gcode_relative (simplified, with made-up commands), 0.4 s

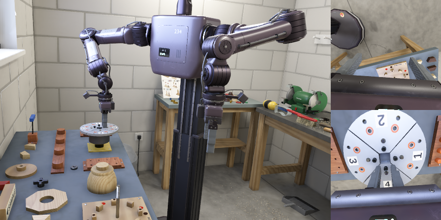R 279 -265 122, 0 0 -100, -58 -81 0, 22. L 439 380 253, 0 0 -100, 84 54 1, 110. Base. Camera 1192 745 552, -79 -56 -25, -59 80 7

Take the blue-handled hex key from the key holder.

T1 G91 G1 X-0.1 Y0.0 Z8.7
